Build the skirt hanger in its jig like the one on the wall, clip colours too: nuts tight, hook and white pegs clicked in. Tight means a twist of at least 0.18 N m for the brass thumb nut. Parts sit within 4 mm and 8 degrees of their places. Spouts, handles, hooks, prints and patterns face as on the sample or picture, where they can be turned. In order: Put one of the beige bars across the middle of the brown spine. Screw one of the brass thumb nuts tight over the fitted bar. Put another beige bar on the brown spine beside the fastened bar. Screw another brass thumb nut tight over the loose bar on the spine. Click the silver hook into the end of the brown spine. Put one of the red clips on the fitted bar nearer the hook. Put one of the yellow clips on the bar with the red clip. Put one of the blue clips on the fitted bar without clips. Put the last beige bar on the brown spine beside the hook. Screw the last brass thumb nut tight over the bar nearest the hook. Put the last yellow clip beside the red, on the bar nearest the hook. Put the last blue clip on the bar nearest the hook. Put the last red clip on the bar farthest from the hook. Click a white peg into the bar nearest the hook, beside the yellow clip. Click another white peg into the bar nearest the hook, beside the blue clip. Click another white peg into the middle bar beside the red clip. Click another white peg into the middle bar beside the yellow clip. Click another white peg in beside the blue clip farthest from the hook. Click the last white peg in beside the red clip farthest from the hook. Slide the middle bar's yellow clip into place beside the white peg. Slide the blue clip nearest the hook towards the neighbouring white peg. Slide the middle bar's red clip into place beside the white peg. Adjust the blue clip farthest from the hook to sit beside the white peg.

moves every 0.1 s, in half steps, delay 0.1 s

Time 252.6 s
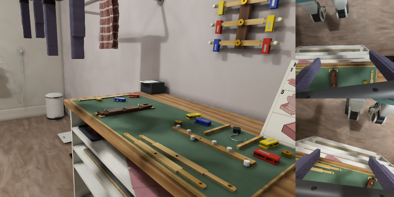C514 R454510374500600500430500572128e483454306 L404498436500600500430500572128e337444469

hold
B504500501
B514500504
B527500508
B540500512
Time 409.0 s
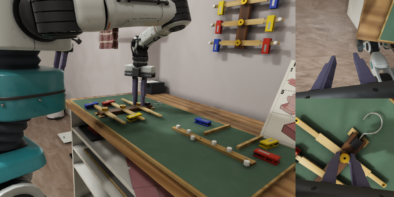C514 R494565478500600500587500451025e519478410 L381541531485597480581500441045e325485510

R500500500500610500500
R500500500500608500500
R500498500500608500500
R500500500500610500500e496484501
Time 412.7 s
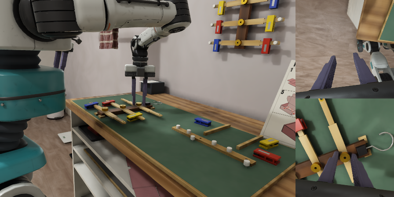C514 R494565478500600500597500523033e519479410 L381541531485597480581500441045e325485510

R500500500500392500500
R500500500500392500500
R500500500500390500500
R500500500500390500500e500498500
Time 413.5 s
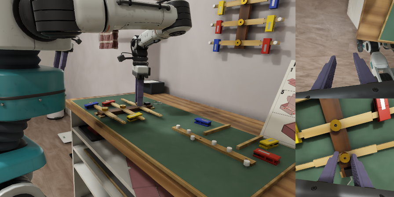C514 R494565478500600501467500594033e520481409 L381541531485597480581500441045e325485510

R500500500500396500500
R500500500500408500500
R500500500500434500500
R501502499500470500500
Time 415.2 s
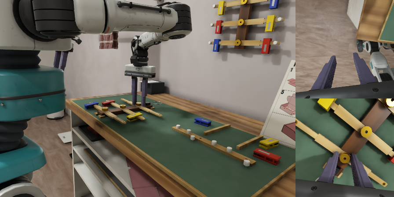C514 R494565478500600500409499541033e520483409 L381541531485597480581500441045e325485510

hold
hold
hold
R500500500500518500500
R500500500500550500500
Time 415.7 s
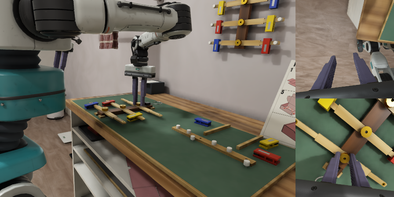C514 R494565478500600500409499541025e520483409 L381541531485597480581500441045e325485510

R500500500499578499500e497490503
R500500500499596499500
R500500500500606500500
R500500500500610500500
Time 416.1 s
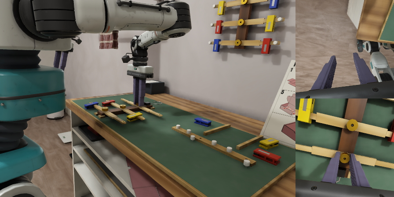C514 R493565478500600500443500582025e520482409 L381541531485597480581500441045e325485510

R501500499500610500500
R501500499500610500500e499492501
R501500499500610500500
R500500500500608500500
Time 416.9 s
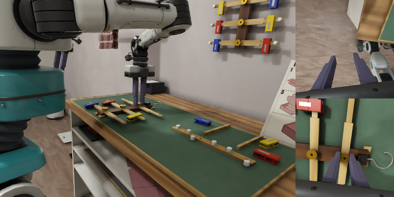C514 R494565478500600500588500548024e520480410 L381541531485597480581500441045e325485510

R499500499500610500500
R499500499500608500500
R499500499500608500500
R499500499500610500500e496486504
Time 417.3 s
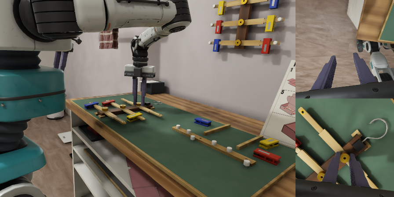C514 R494565478500600500595500468024e519478410 L381541531485597480581500441045e325485510

R499500499500602500500
R499500499500590500500
R499500499499564501500
R499500499499532501500
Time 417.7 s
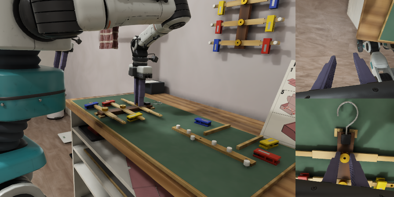C514 R494565478500600500547500412024e519476410 L381541531485597480581500441045e325485510

hold
hold
R501500499500528500500
R501500499500558500500
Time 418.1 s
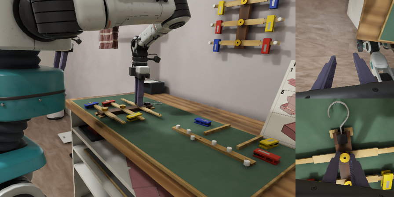C514 R493565478500600500535500406024e518476411 L381541531485597480581500441045e325485510

R501500499499584499500
R501500499499602499500
R501500499500610500500e496484501
R499500499500606500500
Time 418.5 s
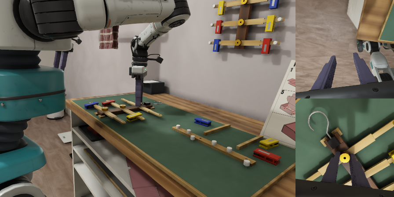C514 R494565478500600500476500403025e518475411 L381541531485597480581500441045e325485510

R499498499499590501500
R499498499499570501500
R500500500500540500500
hold
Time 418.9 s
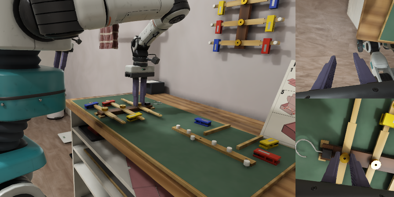C514 R494565478500600500421500439025e517472411 L381541531485597480581500441045e325485510

hold
R500500500500498500540
R500500500500498500540
R500500500500500500540
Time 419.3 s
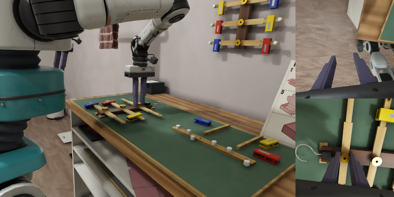C514 R494565478500600500417500444024e517472411 L381541531485597480581500441045e325485510

R500500500500500500533
R507500504
hold
hold
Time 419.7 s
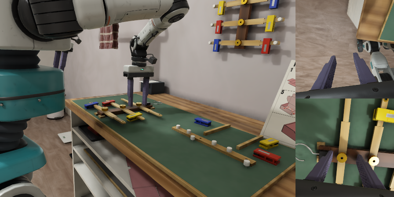C514 R492565477499600499418499443068e517472411 L381541531485597480581500441045e325485510

hold
R515496510
R521478505
R534458495
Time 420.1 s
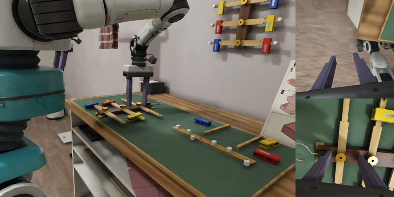C514 R492565477498600499418498443069e517472411 L381541531485597480581500441045e325485510

R566450471503502494500
R588462442500504494500
R592486425497504497500
R595498423497502497500
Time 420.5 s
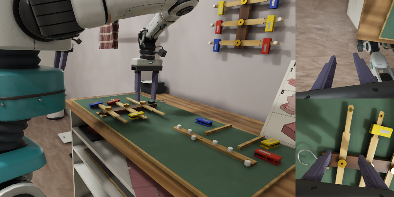C514 R504557470500600499417500444072e522468401 L381541531485597480581500441045e325485510

R596504421497502497500e527498423
R595504423496502498500
R596502424496502498500
R597504423496504496500
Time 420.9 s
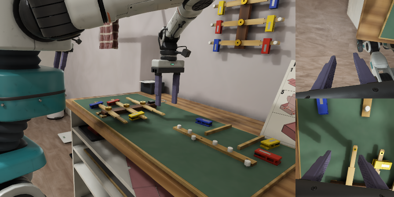C514 R525557453501600498416500446072e529468383 L381541531485597480581500441045e325485510

R595504423496504496500
R595502423
R595502423496502498500
R595504423496502498500
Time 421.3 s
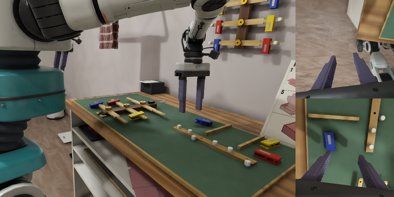C514 R546557436503600495415500447072e532471368 L381541531485597480581500441045e325485510

R595504423497502497500
R595504423496504496500
R595504423
R593504424496502498500
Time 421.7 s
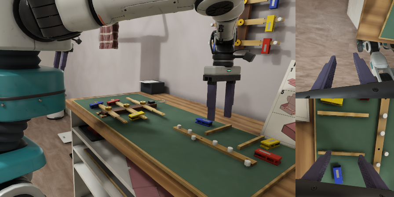C514 R568558419504600493414500449072e532474358 L381541531485597480581500441045e325485510

R592502425497502497500
R589502428496502496500
R573502440
R552502459497502497500
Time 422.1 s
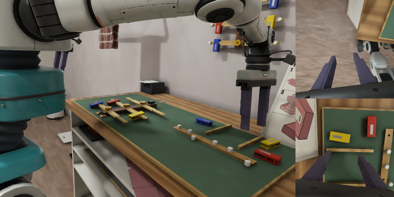C514 R586559404504599491413499450072e532478356 L381541531485597480581500441045e325485510

R528500480
R510500496
hold
hold
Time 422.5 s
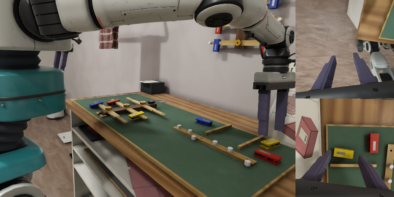C514 R595559396505599489413499451072e533479358 L381541531485597480581500441045e325485510

R503522500
R506544497500502500500
R504548499
R503538500
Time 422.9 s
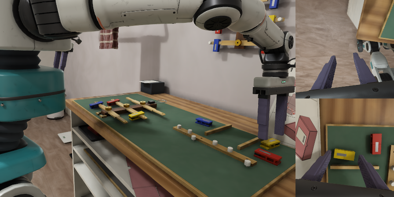C514 R596564396505599489412500452072e533481360 L381541531485597480581500441045e325485510

R499520501
R499506501
hold
hold
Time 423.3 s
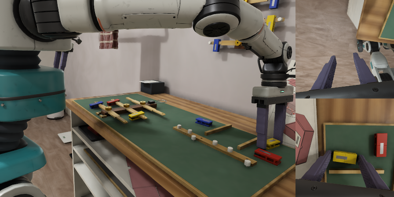C514 R596569396506599489412500452072e533484361 L381541531485597480581500441045e325485510

R500500500500500500480
hold
hold
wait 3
R500484500500500500492
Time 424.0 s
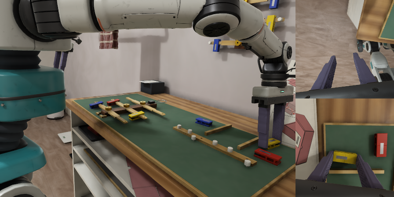C514 R596569396506599489412500452058e533484361 L381541531485597480581500441045e325485510

R500458500
R481442518500486500500
R450442546500462500500
R425458570500444500500e494468476
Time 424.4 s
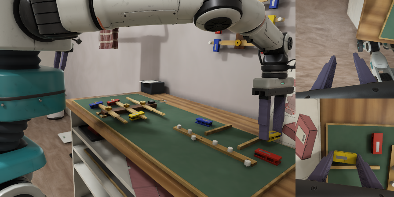C514 R594562398506599490414500448058e533480358 L381541531485597480581500441045e325485510

R412482579500436500500
R407498585500434503500
R406504587500432503500
R405504589500432503500
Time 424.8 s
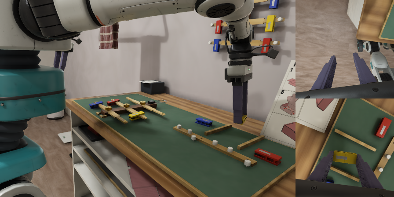C514 R576556414511599493447500415058e532475355 L381541531485597480581500441045e325485510

R405502589501432501500e502488534
R405502589501432501500e501488542
R405502586501432501500e501492551
R405504586501432501500e498490557
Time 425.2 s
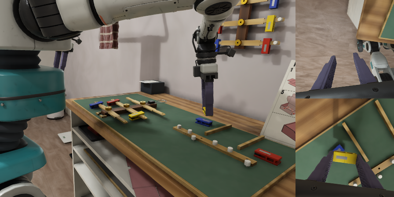C514 R555557434513599499497500400058e532473362 L381541531485597480581500441045e325485510

R404502587501432501500
R405502589501432501500
R405502586500430500500
R405504586500432500500
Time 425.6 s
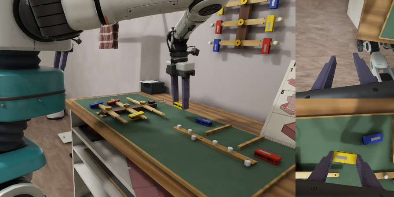C514 R536557451511599505542500409058e531472377 L381541531485597480581500441045e325485510

R404502587501432501500
R404502587501432501500e473504583
R405502586501432501500e466504584
R404502584501432501500e460510584
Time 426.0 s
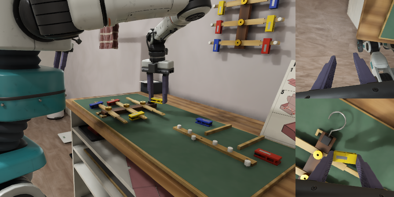C514 R512558472507599510586499449058e526472395 L381541531485597480581500441045e325485510

R404502584501432501500e455518583
R402502586501432501500e446520583
R402502586503430500500e438518580
R404502584503430500500
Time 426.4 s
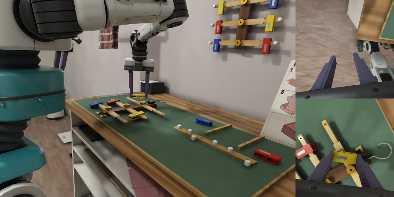C514 R490558491500599511600500499058e515476414 L381541531485597480581500441045e325485510

R407502582501432499500
R417502572501440499500
R436502557503454500500
R461500537501470501500
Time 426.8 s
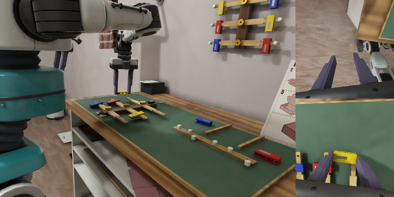C514 R469559508495599510588500548058e497481431 L381541531485597480580500441045e325485510

R484500515
hold
hold
hold
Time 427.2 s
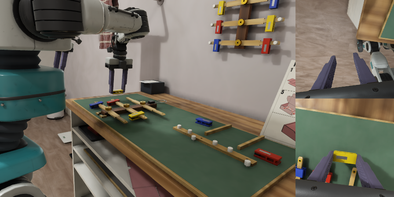C514 R464559513493599509580500559058e490483435 L381541531485597480580500441045e325485510

hold
R518498478 L524504488501502499511
R536498453 L552508473503504497500
R556496428 L581510457504508496500
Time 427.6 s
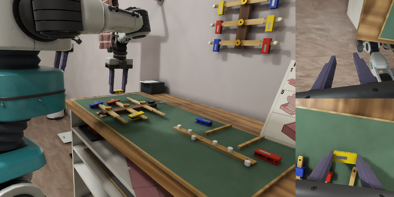C514 R465559511493599509581500559058e493483434 L383542530486597481580500440045e326485510

R568496409 L601514450506510495500
R574496401 L609518444506510495500e574498527
R574496398 L611518443506510495500
R574496398 L611516443506510495500
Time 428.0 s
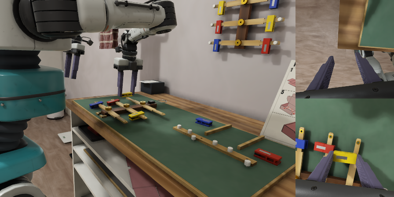C514 R479558493493599510581500559058e513479418 L404545520488598486576500435056e339486516

R576496396 L611516443506510495500
R577496398e550488393 L611516443504510493500e597502510
R577496398 L610516441506510492500e599498501
R574496398 L609516444506510492500
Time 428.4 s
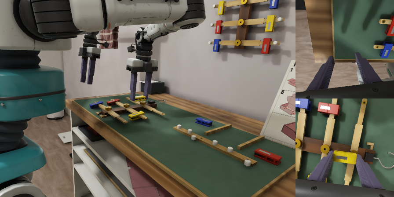C514 R496557471493599511581500559058e527477395 L429548507490599491571501429056e361486519

R574496398 L611516446504510493500
R576498399 L611516443504510493500
R576496399 L611516443506510492500
R573496399 L611516443506510492500e599502459
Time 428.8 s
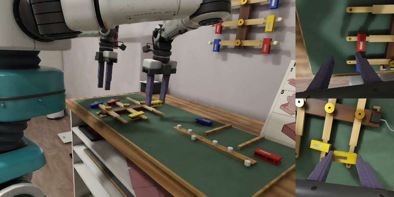C514 R513556448493599510581500559058e533478369 L454552495494600496565501424056e385488516

R570496405 L611516443505510490500e595498452
R558498421 L611516446505510490500
R542498442 L605516448506510492500
R522498471 L586512458504508493500
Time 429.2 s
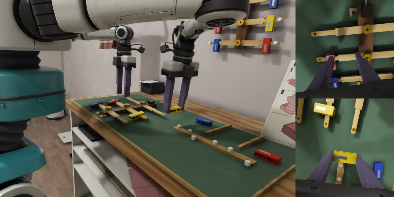C514 R528556428492599510581500559058e531481347 L478556482499600499559500419056e407489505

L563508471503506494500
L534506487
hold
R500500500
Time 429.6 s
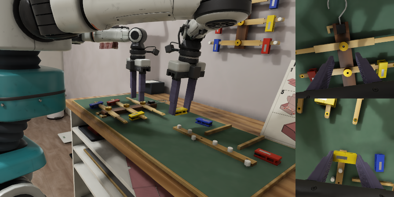C514 R531555424493599509581500559058e530481343 L493558475502600502555501417056e419490495

hold
L500502500
L500522500499500499500
L499544501
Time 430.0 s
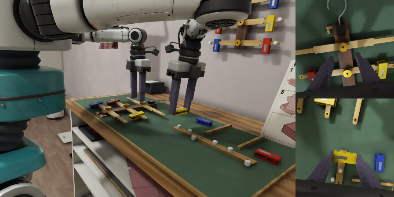C514 R531555424493599509581500559058e530482343 L493558475503600502555500417056e419490495

L500548503
L500540500
L500522497
L500508500
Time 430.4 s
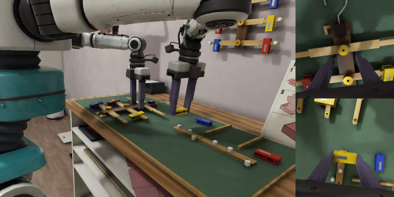C514 R531555424493599509581500559058e530482343 L493567475503600501555499417056e419495495

hold
hold
L500498500500500500460
L500498500500500500460
L500500500500500500460
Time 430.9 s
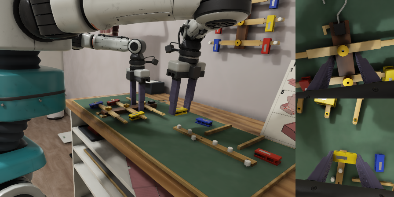C514 R531555424493599509581500559058e530482343 L493568475503600501555500417056e419496495

hold
hold
L500500500500500500460
L499500501500500500490
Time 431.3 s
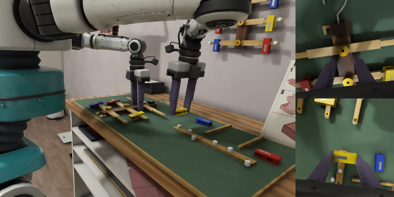C514 R531555424493599509581500559058e530482343 L493568475503600501555500417042e419496495

L494498500500498500490
L487498501500494500490e493492510
L483496499500494500500
L486498500500494500500
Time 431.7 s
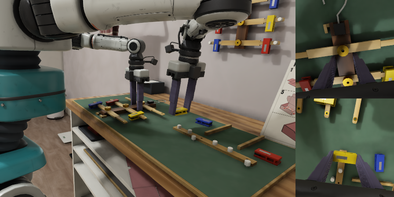C514 R531555424493599509581500559058e530481343 L491568475503600502557500418042e418495496

L492500500500496503500
L497504500498498504500
L500506500497500503500
L501506499497500503500
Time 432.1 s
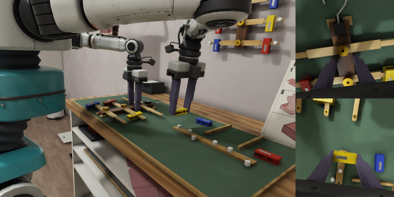C514 R531555424493599509581500559058e530481343 L489569475501600501559500420042e417495497

hold
hold
hold
L500500500500500500512
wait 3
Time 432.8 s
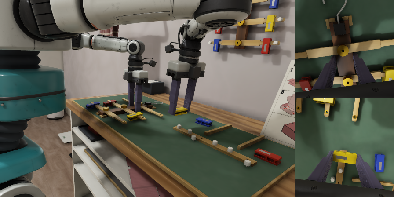C514 R531555424493599509581500559058e530481343 L489570475500600500559500419042e417496496

hold
hold
L500486500
L500462500
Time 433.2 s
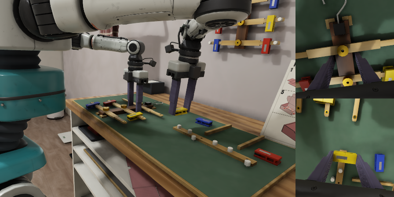C514 R531555424493599509581500559058e530481343 L489569475500600500559500419054e417496496

R491500511 L490436512500498500500
R478500532 L469420532500494500500
R460502557e512482554 L447428552500490500500
R445502576 L428454573500488500500e427474557
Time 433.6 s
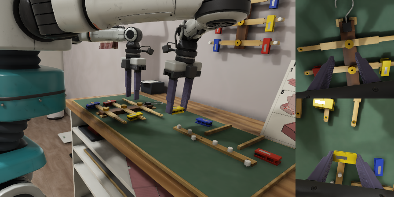C514 R527556429493599509581500559058e531481346 L485555479501600500562500421054e414490500

R439502587 L419476584499486501500e416482557
R436504590 L416486586499486501500
R438504588 L415490585500486503500
R436502590503500500500 L415490585501486501500
